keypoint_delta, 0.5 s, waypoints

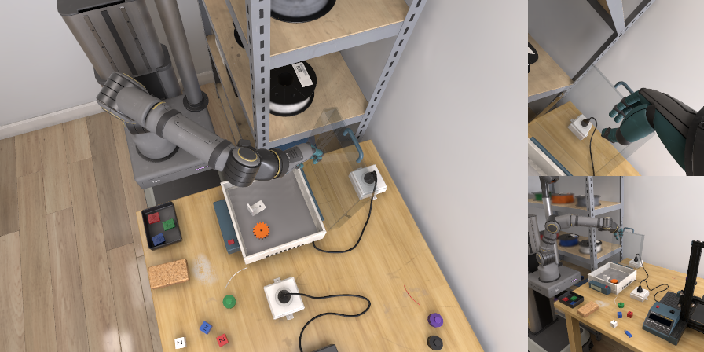R 96 774 390, 32 93 16, 85 -36 37, 21, tips 12 22 105, 18 56 105, 3 57 105. Camera 1821, -1 91 41, 100 1 0

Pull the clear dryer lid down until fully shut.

R566426519548484512536475501t500500500i500500500m500499500
